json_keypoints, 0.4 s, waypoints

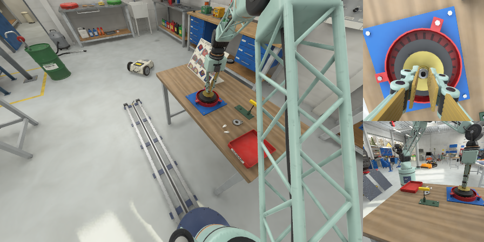R 815 505 116, 0 0 -100, 69 -73 0, 18. Base. Camera 43 252 696, 52 34 -78, 55 -83 0
{"arm": {"points": [815.5, 505.3, 235.8, 801.8, 519.3, 115.8, 828.2, 491.4, 115.7]}, "base": [0.0, 0.0, 0.000]}

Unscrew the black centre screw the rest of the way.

{"arm": {"points": [815.0, 505.7, 231.9, 801.5, 519.7, 112.0, 827.9, 491.8, 111.9]}, "base": [-0.1, -0.1, 0.000]}
